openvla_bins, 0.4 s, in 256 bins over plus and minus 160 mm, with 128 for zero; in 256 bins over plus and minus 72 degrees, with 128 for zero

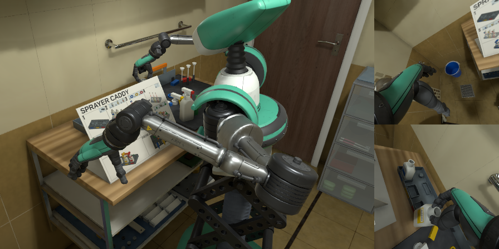R -211 -210 1492, -2 86 51, -100 -3 2, 19, tips 16 28 124, 24 61 125, 6 63 125, -10 42 56, -22 42 51. L -212 125 771, -4 86 51, 96 17 -22, 96, tips 15 12 123, 21 -106 124, 4 -106 125, -12 -107 122, -28 -104 102. Base. Camera 797, 4 -85 -52

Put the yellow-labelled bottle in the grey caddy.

70 157 93 129 105 114 10 128 128 128 128 128 128 128 128 128 128 128 128 128 128 128 128 128 128 128 128 128 255 128 128 128 128 128 128 128 128 128 128 128 128 128 128 128 128 128 128
